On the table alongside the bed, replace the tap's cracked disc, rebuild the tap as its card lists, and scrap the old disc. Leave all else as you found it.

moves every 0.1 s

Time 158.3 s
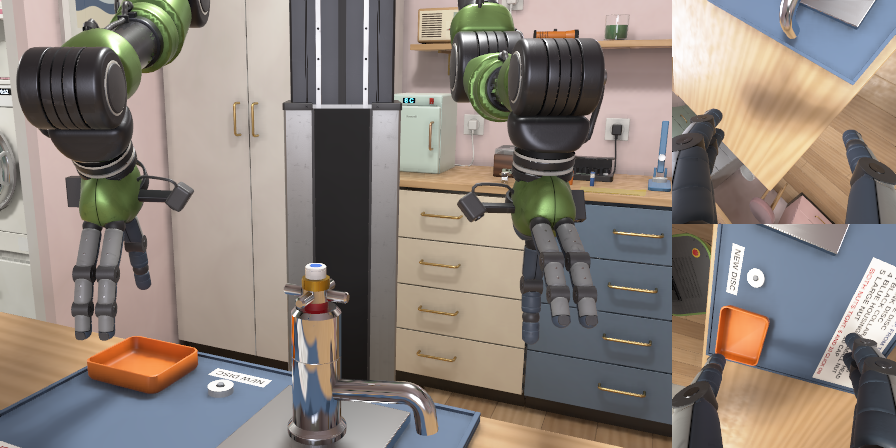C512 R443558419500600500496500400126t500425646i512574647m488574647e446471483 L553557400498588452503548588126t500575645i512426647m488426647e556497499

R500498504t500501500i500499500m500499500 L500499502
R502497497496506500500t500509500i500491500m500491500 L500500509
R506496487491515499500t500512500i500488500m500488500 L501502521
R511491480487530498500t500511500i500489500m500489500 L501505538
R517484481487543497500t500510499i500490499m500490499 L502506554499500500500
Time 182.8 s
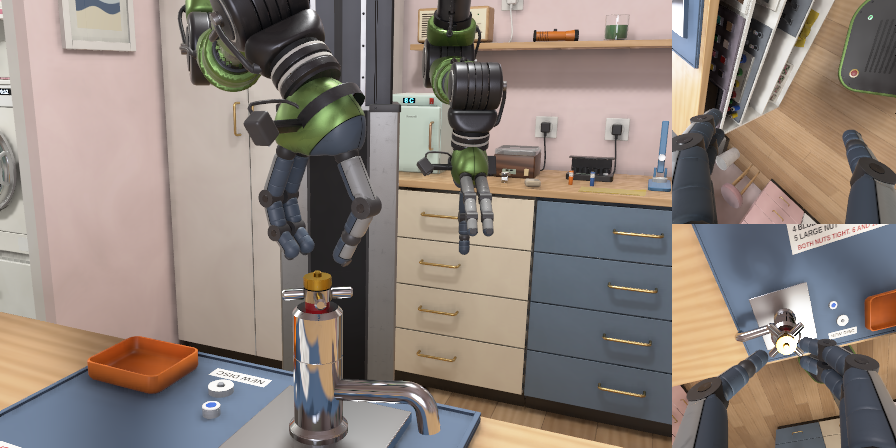C512 R497538402500600500419500558034t500474645i512525647m488525647e461490496 L555562502498590456503544590126t500575645i512426647m488426647e559494597

R500504500505503507500m500499500
R501510499510506513500
R502516499510506513500
R502521500508508510500
R500516500504524505500
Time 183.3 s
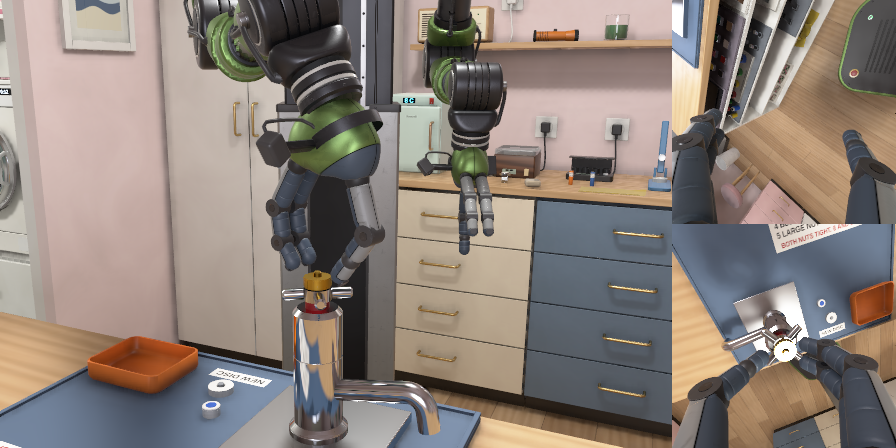C512 R497542402488599510423485562032t500475645i512524647m488524647e465484489 L555562502498590456503544590126t500575645i512426647m488426647e559494597

R498509500502541502500
R498502500500539500500
R498500501
hold
R500499501499502500500
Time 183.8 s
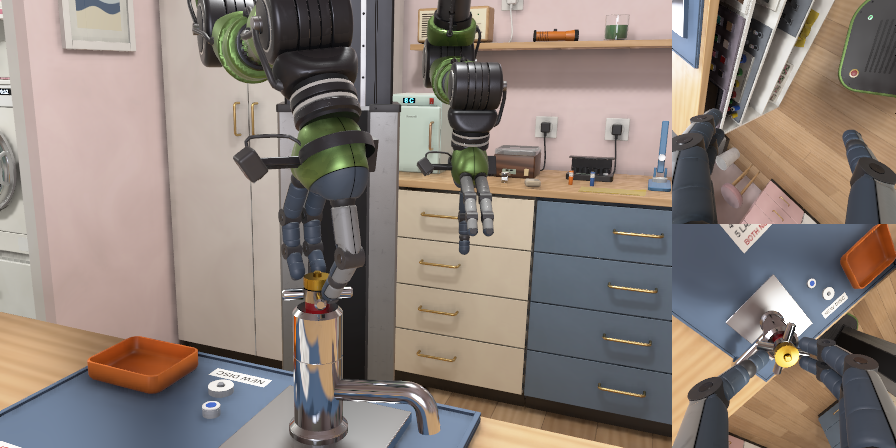C512 R497545402491598517454481587032t500475645i512524647m488524647e467484489 L555562503498590456503544590126t500575645i512426647m488426647e559494597

hold
hold
R499499501
R499499501500499500500t500505500i500495500m500494500
R499499501500498500500
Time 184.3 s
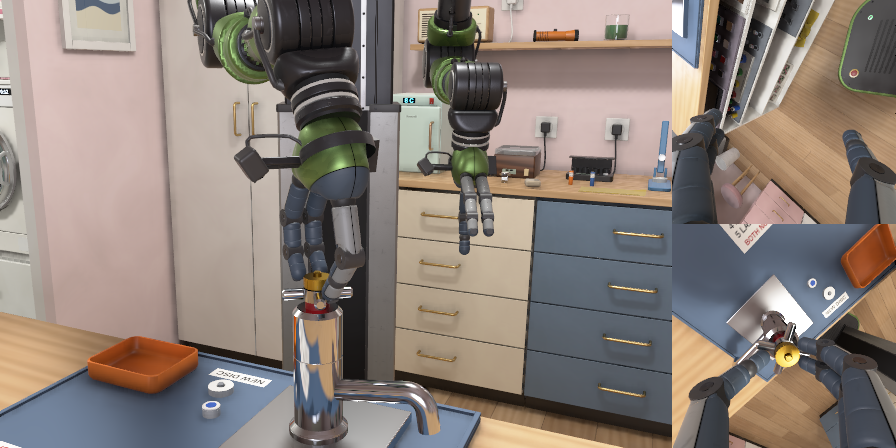C512 R497545401491598517454481587028t500477645i512522647m488522647e467484490 L555562502498590456503544590126t500575645i512426647m488426647e559494597

R499499501500497500500t500505500i500495500m500494500
R499499501500497500500t500505500i500495500m500494500
R499499501500497500500t500505500i500494500m500499499
R500499501500496500500t500505500i500499500
R500499501500496500500t500502500i500497499m500496499
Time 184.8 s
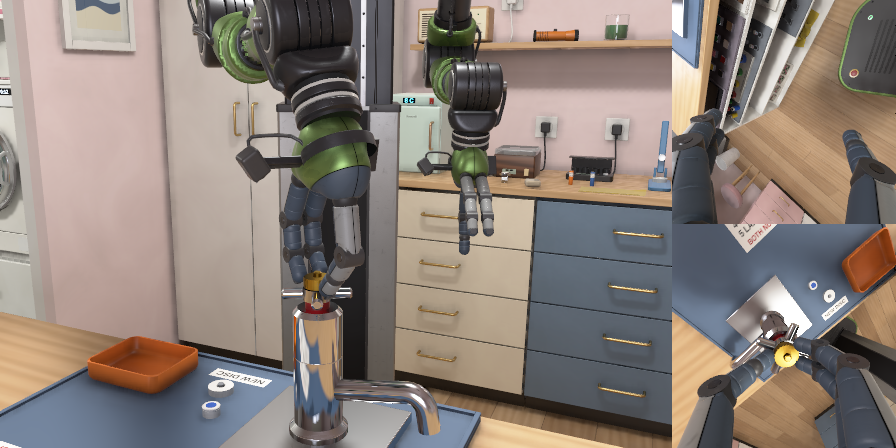C512 R497545402490598516450481584020t500482646i512519648m488519647e466484489 L555562502498590456503544590126t500575645i512426647m488426647e559494597

R500499501500496500500t500506498i500494498m500491498
R500499502500485500500t500508496i500490496m500489497
R500499503500463500500
R501499503500443500500i500491497
R501499503500431500500t500509497i500492498
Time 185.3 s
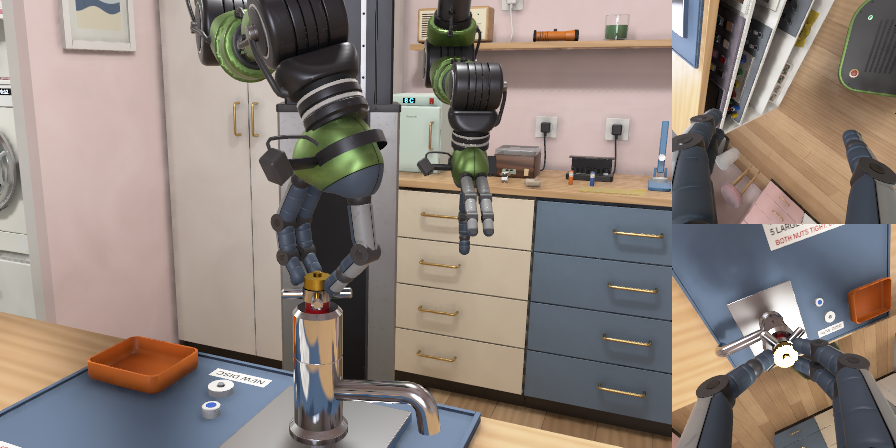C512 R497545402485598513425480563018t500482645i512517646m488516647e466484489 L555562502498590456503544590126t500575645i512426647m488426647e559494597

R501499503500428499500i500493498m500492498
R500499503500427499500t500511496i500492497m500491497
R500499503500427499500t500512496i500491497m500490497
R499499503500426499500t500512495i500490496m500489496
R498498503500426500500
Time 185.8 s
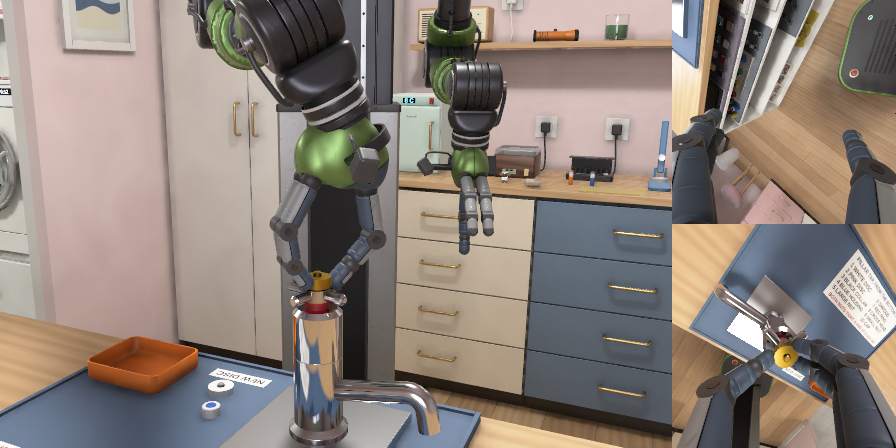C512 R497545403483598491411481458017t500483645i512517646m488517647e466478483 L555562503498590456503544590126t500575645i512426647m488426647e559494597

R498498503500426500500
R497499502500427500500i500491497
R497498502501427500500
R497498501501427501500
R497498501500426501500
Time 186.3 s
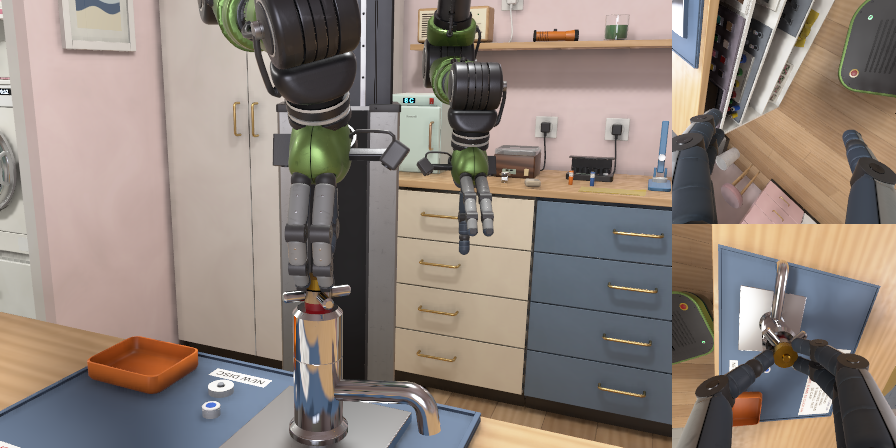C512 R497545403499598481492481402017t500482645i512517646m488516647e469471478 L555562502498590456503544590126t500575645i512426647m488426647e559494597

R497498500500426501500
R497499500500426501500
R497498499500426501500
R498498499499426501500
R498498499499426501500
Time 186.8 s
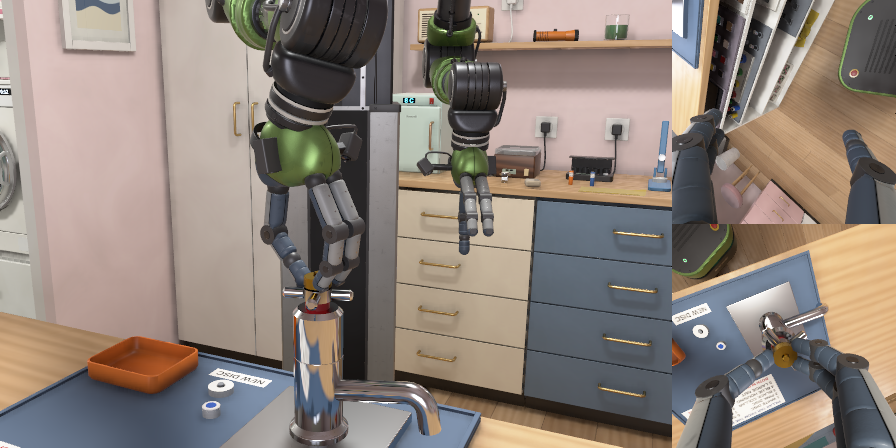C512 R496545403517598490581480445017t500482645i512517646m488516647e472470478 L555562502498590456503544590126t500575645i512426647m488426647e559494597

R499499498498426501500
R499499498499426501500
R500499498498426501500
R500498498498426501500
R501498498498426501500
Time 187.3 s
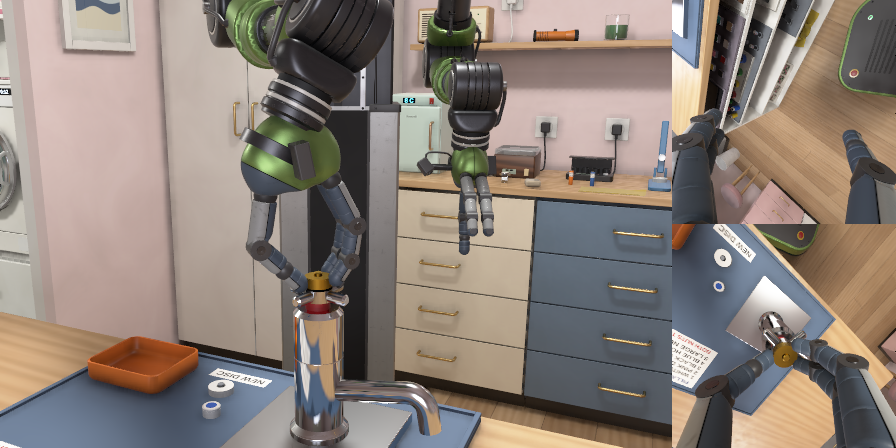C512 R496545402519598508592480533017t500482645i512517646m488516647e471478484 L555562502498590456503544590126t500575645i512426647m488426647e559494597

R501499499498426500500
R502499499498426500500
R502499500499427500500
R502499500499427500500
R502499500498439500500
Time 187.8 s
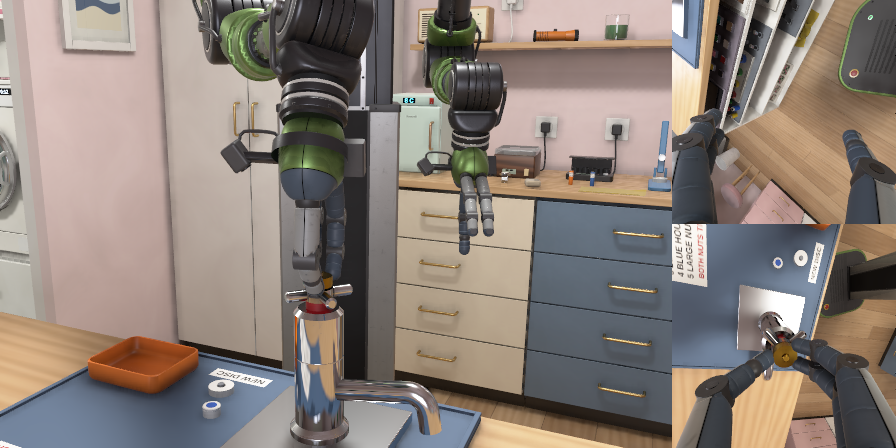C512 R497545402501598521507479598017t500482645i512517646m488516647e469483489 L555562502498590456503544590126t500575645i512426647m488426647e559494597

R501499500498461499500
hold
hold
hold
hold
hold
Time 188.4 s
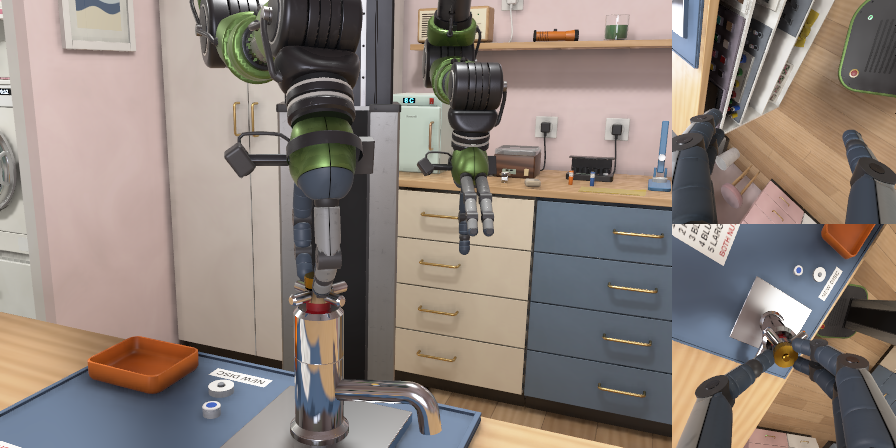C512 R497545402497598519483481597017t500483644i512517646m488516647e467484490 L555562502498590456503544590126t500575645i512426647m488426647e559494597

hold
R499498500500501500500t500506498i500495498m500495498
R499499500500506500500t500499500i500499500m500499500
R498499501500526500500t500498500i500501500m500501500
R497499501500548500500t500497500i500502500m500502500
R497499502500565500500t500497500i500504500m500503500
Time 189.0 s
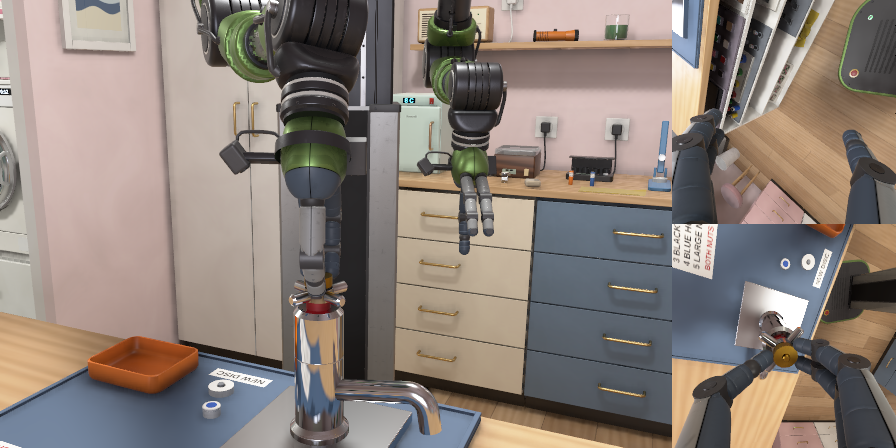C512 R497545402503598519515480597022t500480645i512519647m488519647e468484490 L555562502498590456503544590126t500575645i512426647m488426647e559494597

R497499502500571500500
R497499502500573500500m500503500
R497499502500574501500
R498499502500574501500
R498499504500574501500t500499501
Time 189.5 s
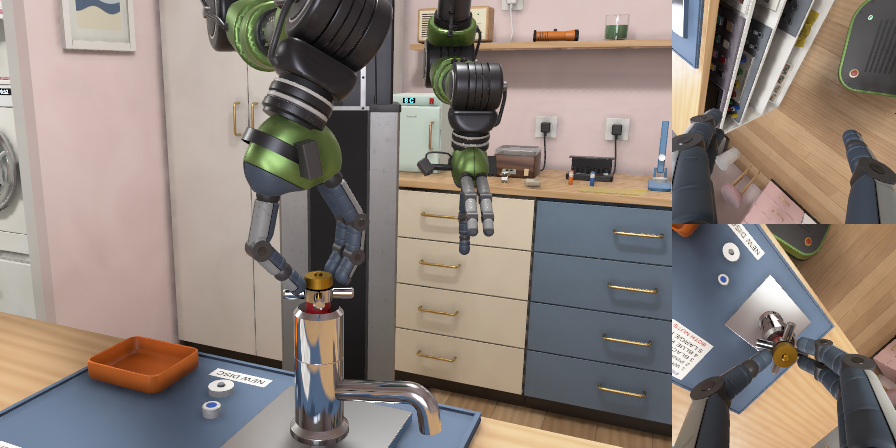C512 R496545402519598507592480535027t500478645i512522647m488522647e471479485 L555562502498590456503544590126t500575645i512426647m488426647e559494597

R498499504500574501500
R499499504500574501500
R499499504500574501500t500499500
R500499503500574500500
R500499503500574500500
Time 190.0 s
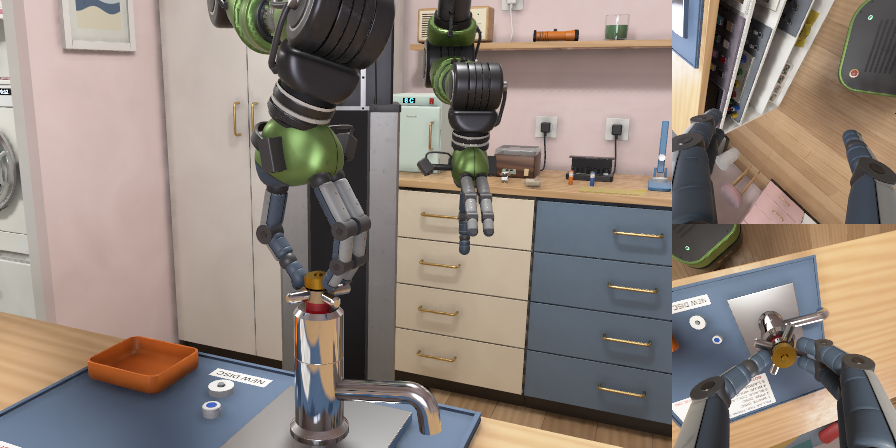C512 R497545403515598487575480437029t500477645i512522647m488522647e472472479 L555562502498590456503544590126t500575645i512426647m488426647e559494597

R500499503501574500500
R501498502501574500500
R501499502501574500500
R502499502500574500500
R501499502500574499500
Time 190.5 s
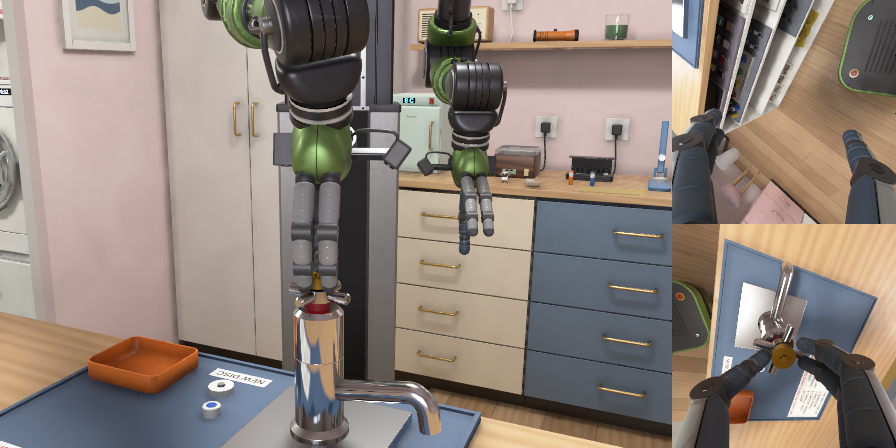C512 R497545403496598481482480404029t500476645i512522647m488522647e470469477 L555562502498590456503544590126t500575645i512426647m488426647e559494597

R501499501500574499500
R501499501500574499500
R501499500501575499500
R501499500500575499500
R500499499500574499500
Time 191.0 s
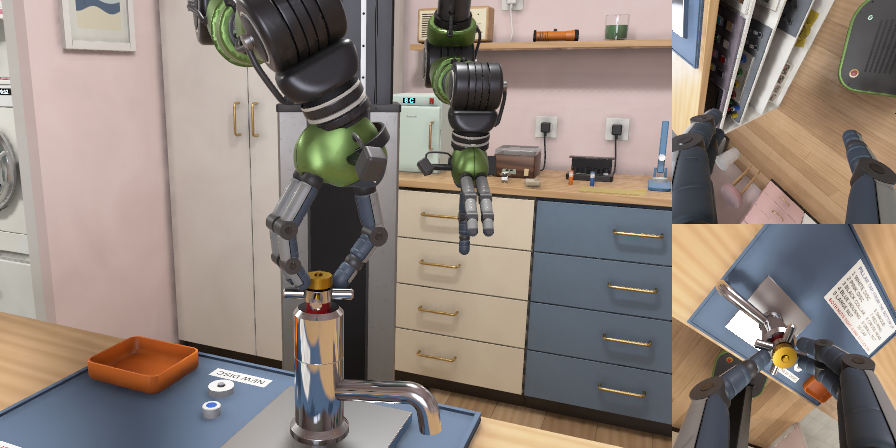C512 R497545402482598492411480460029t500476645i512522647m488522647e467477482 L555562502498590456503544590126t500575645i512426647m488426647e559494597

R500499499500574499500
R499499499500574499500
R499499499500574500500
R499499499499574500500
R499499499499570500500
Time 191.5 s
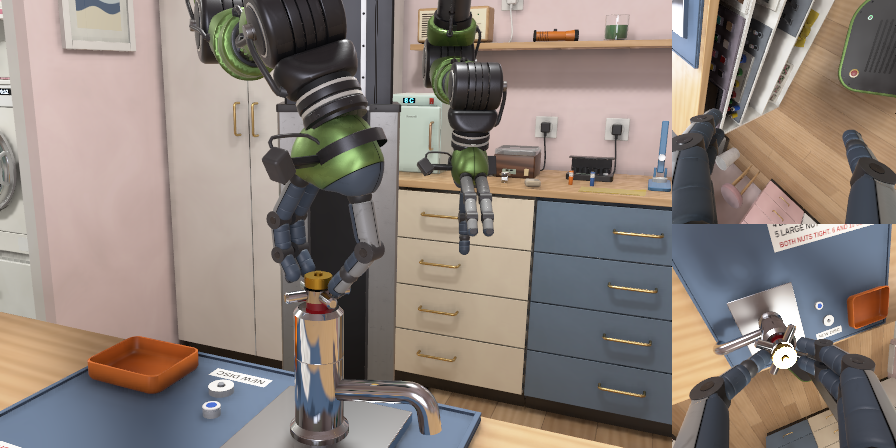C512 R497545402485598514428480567029t500476645i512522647m488522647e466483488 L555562502498590456503544590126t500575645i512426647m488426647e559494597

R500499500499550499500
R500499500499527499500
hold
hold
hold
hold
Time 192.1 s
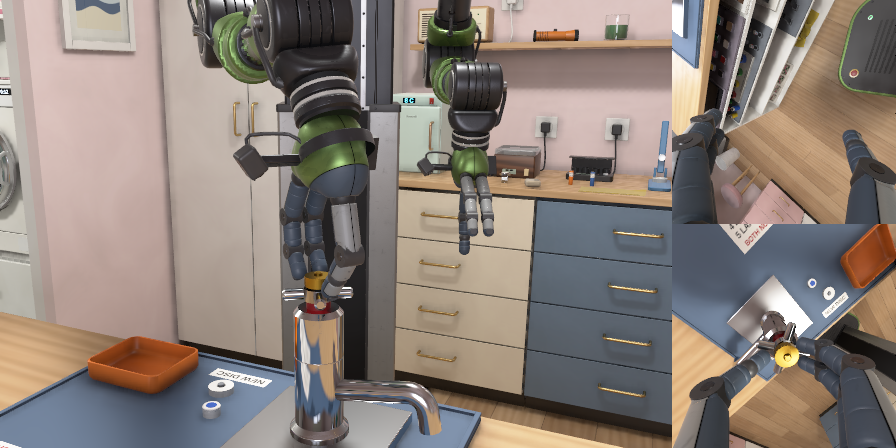C512 R497545401492598517454481587029t500476645i512522647m488522647e466484490 L555562502498590456503544590126t500575645i512426647m488426647e559494597

R499500502500499500500t500505500i500494500m500494499
R499500502500498500500
R499499501500497500500t500505500m500494500
R500499501500496500500t500505500i500499500m500499500
R500499501500496500500t500502499i500497499m500498499
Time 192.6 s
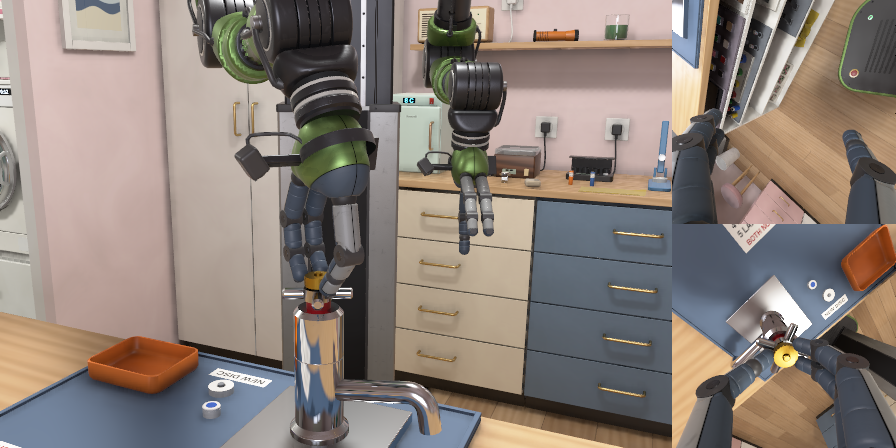C512 R497545402491598516451481585020t500481646i512518647m488519647e466484490 L555562502498590456503544590126t500575645i512426647m488426647e559494597

R500499501500493500500t500506498i500493498m500494498
R500499502500474500500t500510495i500489496m500490496
R500499502500453500500t500512495i500488496m500489496
R501499503500436500500
R501498503500429500500t500512496
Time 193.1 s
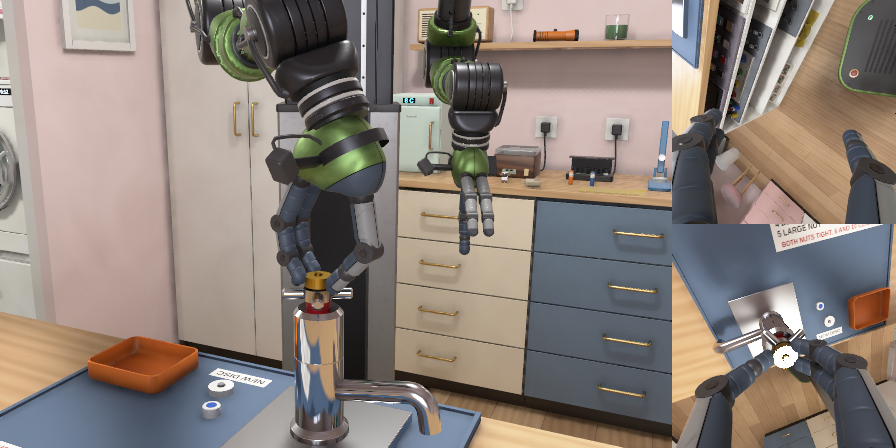C512 R497545402483598510415480549017t500482645i512516647m488517646e466483488 L555562502498590456503544590126t500575645i512426647m488426647e559494597

R500498504500427500500
R500499504500426499500m500491497
R499499504500426499500
R499498504501426499500
R498498503501426500500
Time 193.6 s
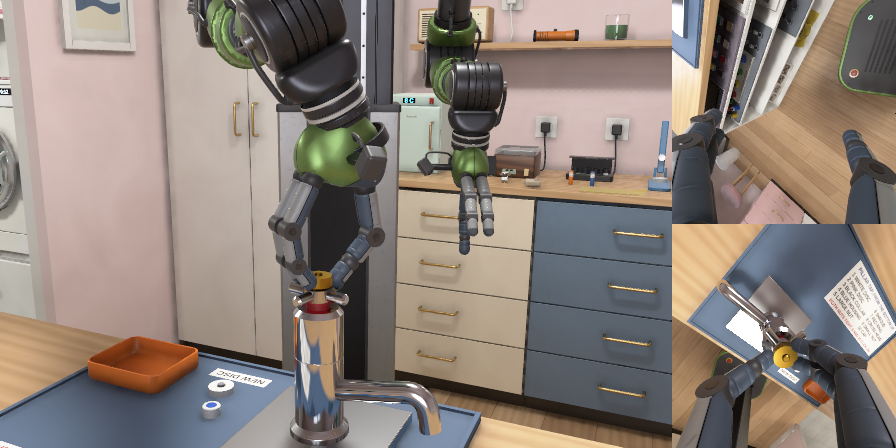C512 R497545403482598491411480459017t500482645i512516647m488517646e467478483 L555562502498590456503544590126t500575645i512426647m488426647e559494597

R497498503501426500500
R497499503500426500500
R497499502500426500500
R496498502500426501500
R496498501500426501500
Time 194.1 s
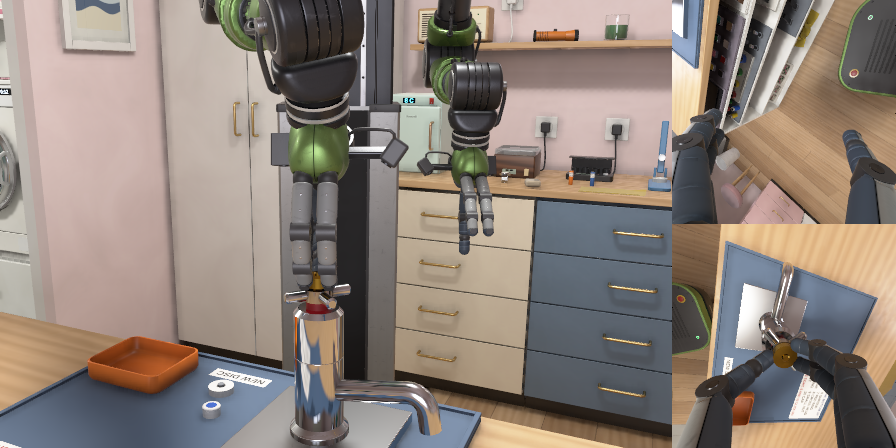C512 R497545403499598480491480402017t500482645i512516647m488516646e470471478 L555562502498590456503544590126t500575645i512426647m488426647e559494597

R496498500500426501500
R496499500500427501500
R497499499500426502500
R497498499499426502500
R498498499499426501500t500510497i500492497m500493498
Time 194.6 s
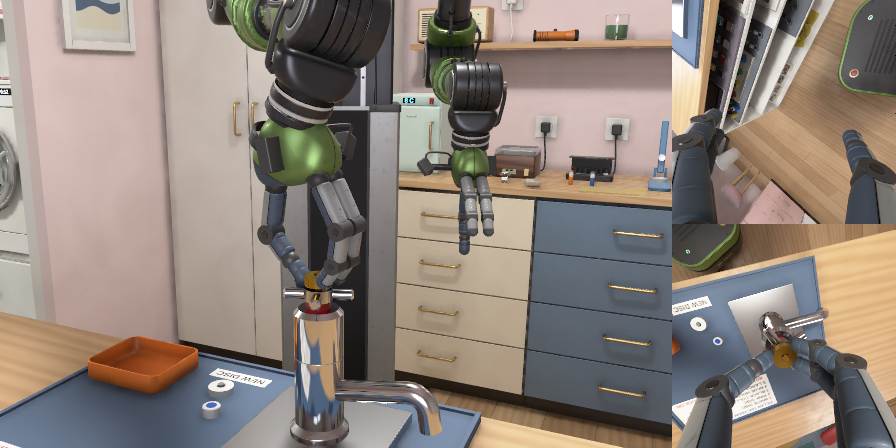C512 R496545403518598491586480453017t500482645i512516647m488516646e472471479 L555562502498590456503544590126t500575645i512426647m488426647e559494597

R498499498499426501500t500512496i500491497m500492498
R499499498499426501500i500490496m500491497
R499499498499426501500
R500499499499426501500t500510497i500491497m500493498
R500499499499426500500t500512496m500492497
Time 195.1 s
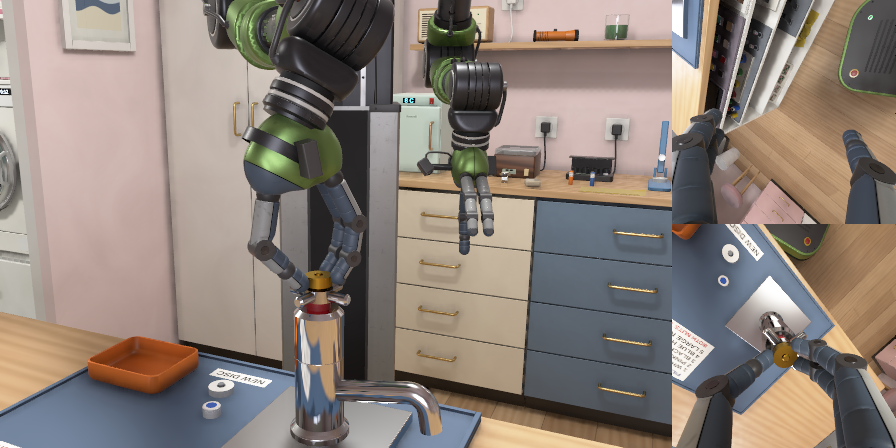C512 R496545402516598511583480552017t500482645i512516647m488516646e471478485 L555562502498590456503544590126t500575645i512426647m488426647e559494597

R501499499499426500500i500490497m500491497
R501499500499427500500i500490496
R502499500499427500500
R501499501499431500500t500510496i500491496m500493497
R501499500499450499500t500512496m500492497
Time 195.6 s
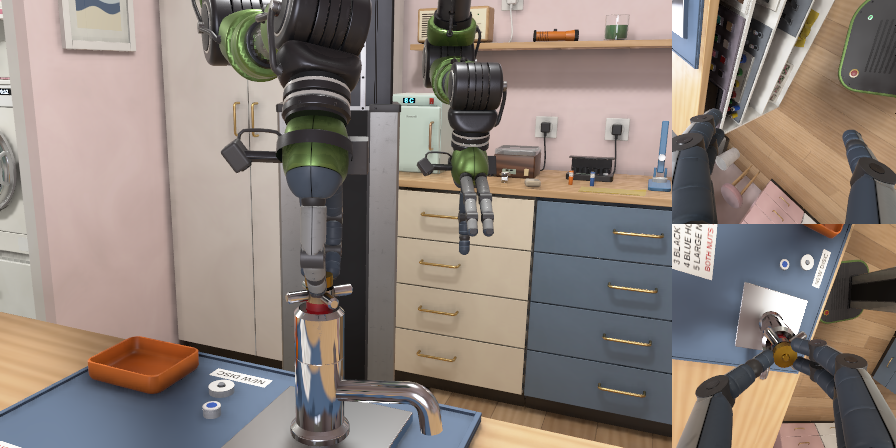C512 R497545402499598520498480598017t500482645i512516647m488516646e468484489 L555562502498590456503544590126t500575645i512426647m488426647e559494597

R500499501499472499500t500510496i500491497m500493497
Rt500508497i500493497m500494498
hold
R499499501500500500500
Ri500492498
R499499501500501500500t500504499i500496499m500497499
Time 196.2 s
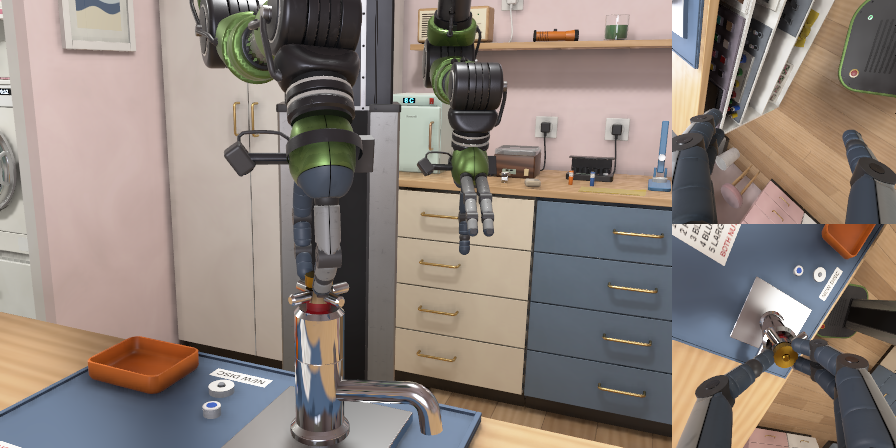C512 R497545401497598519483481597018t500482645i512517647m488517646e467485490 L555562502498590456503544590126t500575645i512426647m488426647e559494597

R499499501500502500500t500499500i500499500m500499500
R498499501500515500500t500498500i500501500m500501500
R497499501500537500500t500497500i500503500m500503500
R497499502500557500500t500497500i500504500m500504500
R497499502500568500500
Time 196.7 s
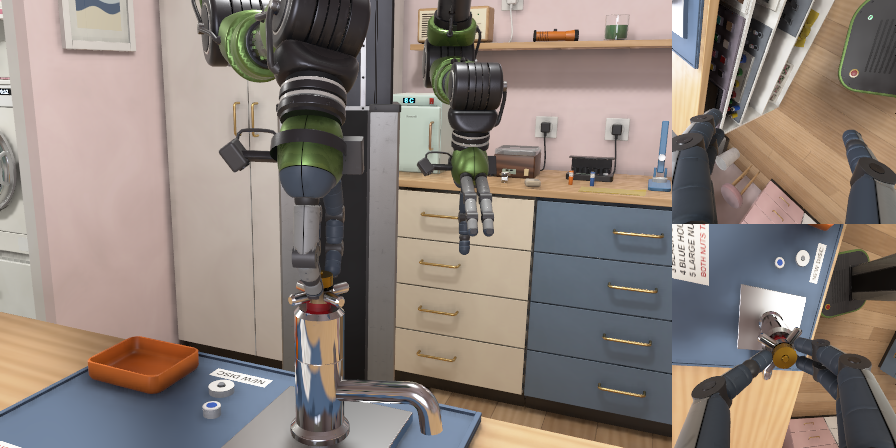C512 R497545402505598519524480595025t500478645i512520647m488521647e468484490 L555562502498590456503544590126t500575645i512426647m488426647e559494597

R497499502500572500500i500503500
R497499502500573500500
R497499502500573501500
R498499502500573501500t500499500
R499499503500573501500
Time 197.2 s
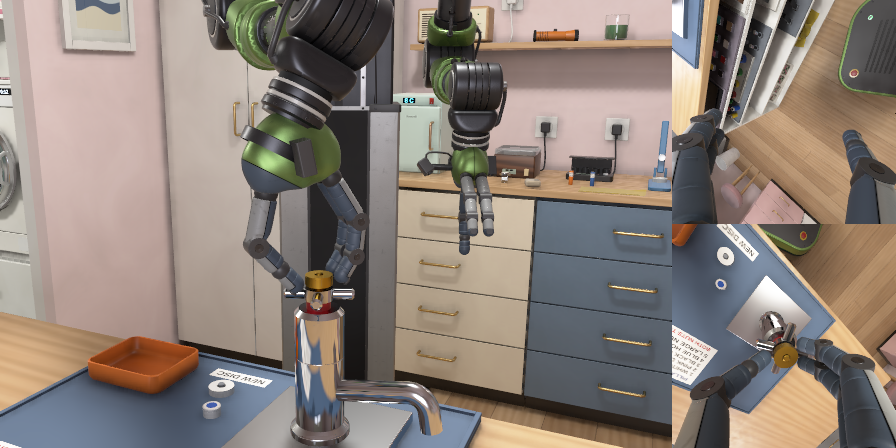C512 R496545402519598505594480527028t500477645i512522647m488522647e471479485 L555562502498590456503544590126t500575645i512426647m488426647e559494597

R499499504500573501500m500501500
R499499504500573500500
R500499504500573500500
R500499504500574500500
R500498503501574500500
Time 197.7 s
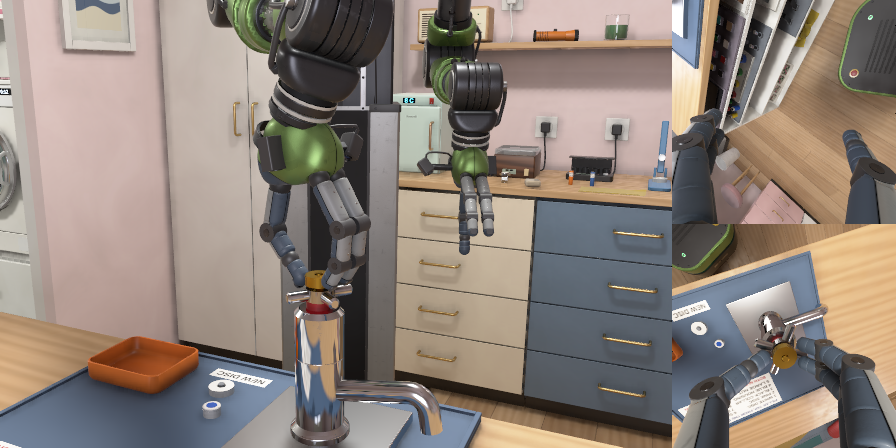C512 R497545403514598486570480431029t500477645i512522647m488523647e472472479 L555562502498590456503544590126t500575645i512426647m488426647e559494597

R500499503501573500500
R501498502501573500500
R501499502501573500500
R501499501500573500500
R501499501500573500500
